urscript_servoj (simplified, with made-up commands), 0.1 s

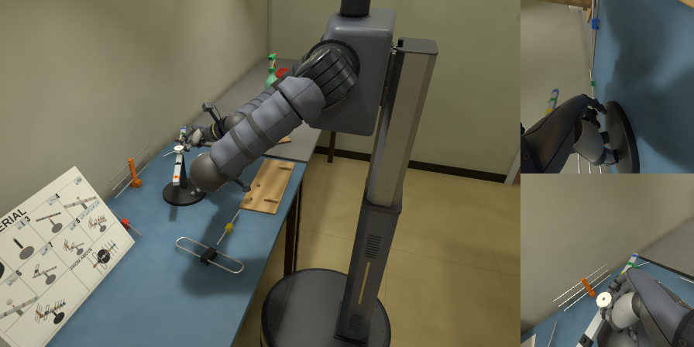R joints 44 12 -83 97 -15 -87 152, 546 60 186, 61 51 -61, 64 -76 0, 10, tips 11 33 123, 15 72 126, 6 45 63, -10 43 56, -22 42 51. L joints 48 26 -105 89 -24 -49 41, 518 45 28, 70 28 -66, -38 92 -2, 47, tips 12 -4 124, 15 -90 125, 6 -43 74, -9 -40 66, -21 -39 60. Torso joints 832. Camera -51 993 792, 27 -79 -55, -95 -32 0
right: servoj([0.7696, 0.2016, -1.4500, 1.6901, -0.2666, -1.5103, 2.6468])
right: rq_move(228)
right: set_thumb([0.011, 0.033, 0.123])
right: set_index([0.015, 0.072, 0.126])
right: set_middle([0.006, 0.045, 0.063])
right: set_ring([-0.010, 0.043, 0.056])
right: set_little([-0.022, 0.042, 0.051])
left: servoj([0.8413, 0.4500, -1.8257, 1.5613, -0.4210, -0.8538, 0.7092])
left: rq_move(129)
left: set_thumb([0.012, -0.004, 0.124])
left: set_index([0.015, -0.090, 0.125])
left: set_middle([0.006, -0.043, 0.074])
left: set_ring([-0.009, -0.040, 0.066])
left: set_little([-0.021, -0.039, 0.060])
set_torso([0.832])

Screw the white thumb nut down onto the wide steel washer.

right: servoj([0.7813, 0.2395, -1.4511, 1.7017, -0.2421, -1.4320, 2.6204])
right: rq_move(230)
right: set_thumb([0.011, 0.032, 0.123])
right: set_index([0.017, 0.074, 0.126])
right: set_ring([-0.010, 0.041, 0.056])
right: set_little([-0.021, 0.042, 0.051])
left: servoj([0.8393, 0.4382, -1.8374, 1.5166, -0.3914, -0.8164, 0.7068])
left: rq_move(169)
left: set_thumb([0.025, -0.008, 0.124])
left: set_index([0.025, -0.088, 0.126])
left: set_middle([0.006, -0.044, 0.074])
set_torso([0.830])
